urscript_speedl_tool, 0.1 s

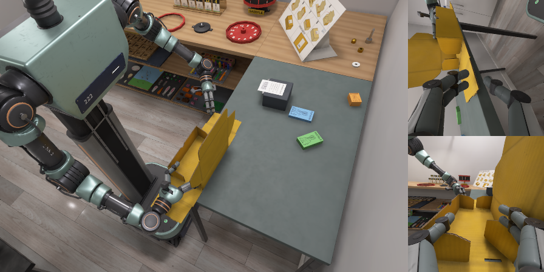R -165 864 476, 49 3 87, 87 -11 -48, 80, tips 0 -48 146, 12 48 147, -12 51 147. L -72 934 820, 10 40 -91, -4 92 40, 25, tips 0 22 146, 12 -20 147, -12 -20 146. Base. Camera 1764, -9 81 58, 99 11 0

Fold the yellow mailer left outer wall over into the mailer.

speedl(in_tool([0.000, 0.003, 0.004, 0.00, 0.00, 0.00]), a=5) # right
rq_move(87) # right
set_thumb([0.000, -0.010, 0.000]) # right
set_index([0.000, 0.000, 0.000]) # right
set_middle([0.000, 0.000, 0.000]) # right
speedl(in_tool([-0.035, -0.046, 0.077, 0.00, 0.00, 0.00]), a=5) # left
rq_move(200) # left
set_thumb([0.000, 0.022, 0.008]) # left
set_index([0.000, -0.023, 0.002]) # left
set_middle([0.000, -0.018, 0.005]) # left
set_base([0.000, 0.000, 0.00])
